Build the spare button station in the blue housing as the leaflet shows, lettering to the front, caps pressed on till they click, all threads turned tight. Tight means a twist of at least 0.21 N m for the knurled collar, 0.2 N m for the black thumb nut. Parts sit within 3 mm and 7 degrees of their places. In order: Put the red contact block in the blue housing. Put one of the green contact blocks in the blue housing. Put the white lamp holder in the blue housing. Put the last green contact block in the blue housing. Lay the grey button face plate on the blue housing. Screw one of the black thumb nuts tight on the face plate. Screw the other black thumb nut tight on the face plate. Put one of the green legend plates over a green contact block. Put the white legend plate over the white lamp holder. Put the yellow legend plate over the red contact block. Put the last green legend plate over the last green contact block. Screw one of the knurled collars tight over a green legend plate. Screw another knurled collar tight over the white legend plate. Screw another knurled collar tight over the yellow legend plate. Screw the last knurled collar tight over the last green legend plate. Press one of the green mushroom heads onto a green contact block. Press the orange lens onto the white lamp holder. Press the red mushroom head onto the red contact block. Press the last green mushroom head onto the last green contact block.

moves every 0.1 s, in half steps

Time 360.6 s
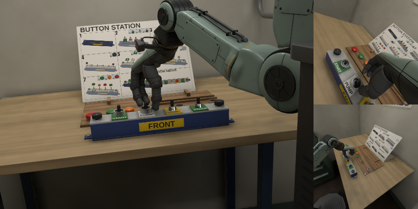C517 R488567475500600500444500583041t519526649i531585650m508586650r487549580e554534381

R503500497
R503500497
hold
hold
R499500496
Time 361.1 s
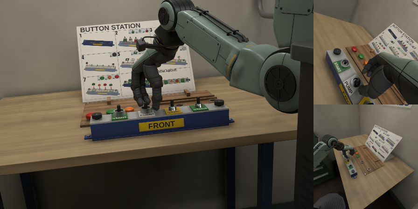C517 R488566475500600500444500583040t519527649i531585650m508586650r487549580e554534381

R494500492
R491500492
R491502492
R491502492t501501500
R491502489t503501500
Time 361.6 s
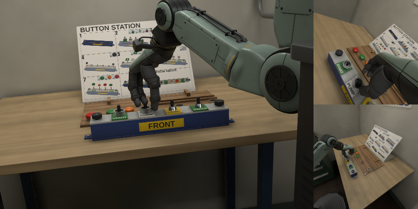C517 R486566473500600500444500583040t515526649i531585650m508586650r487549580e554534380

R491500486t505501500
R490500485t507501500
R490502485t508502500
R489502486t510504500
R487500490t510505500
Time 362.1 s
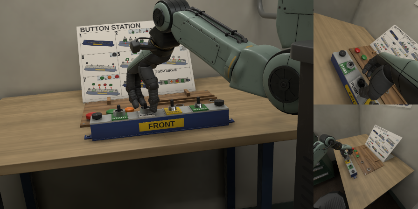C517 R485566470501600500444500583045t516522649i531585650m508586650r487549580e555534379

R485500491t510507500
R484500493t509510499
R485502494t507512499
R486502496t504513498
R487500500t500512498
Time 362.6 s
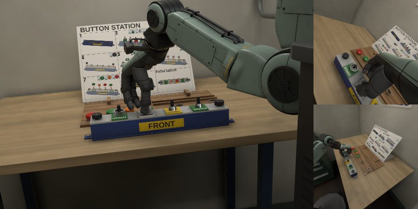C517 R481566468501600500444500583041t526526649i531585650m508586650r487549580e554534379

R488500502t498510498
R488500502t496509499
R490498503t495507499
R491500508t494506499
R492500509t494504499
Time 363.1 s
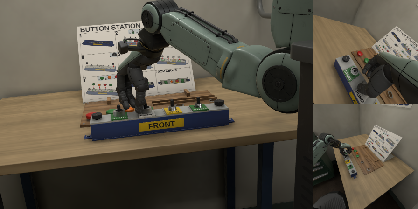C517 R478566469500600500444500583036t524531648i531585650m508586650r487549580e553534381

R494500508t493503499
R495500509t493502499
R496500511t493501499
R499500511t493500500
R500500513t493500500
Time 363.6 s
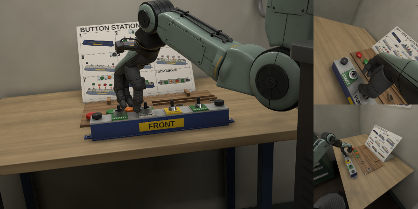C517 R476566472500600500444500583037t522530648i531585650m508586650r487549580e551534384

R503500513t492500500
R506502513t492499499
R507502512t491498499
R509500511t492497500
R509500508t493495500
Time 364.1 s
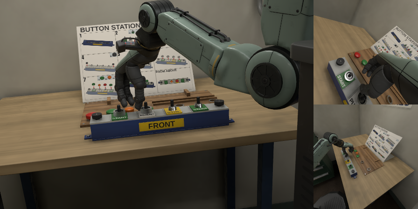C517 R477566476500600500444500583035t517532648i531585650m508586650r487549580e550533386

R509500508t496494501
R511502507t497493501
R512502505t499493501
R513502503t501494501
R513502500t501493501
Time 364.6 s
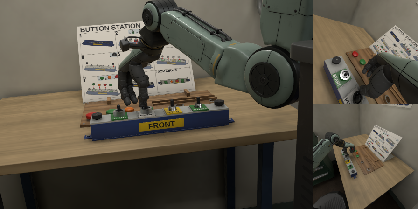C517 R479566478500600500444500583038t517529648i531585650m508586650r487549580e549533386

R513502497t501493501
R515502496t500493500
R516502495t500492500
R515502493t500490501
R514502491t500489501
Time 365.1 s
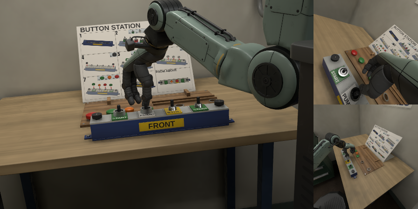C517 R482566478500600500444500583036t519531648i531585650m508586650r487549580e551534385

R514502489t500488502
R514502486t500487502
R512502483t501486502
R510502481t502485502
R510504481t503484502
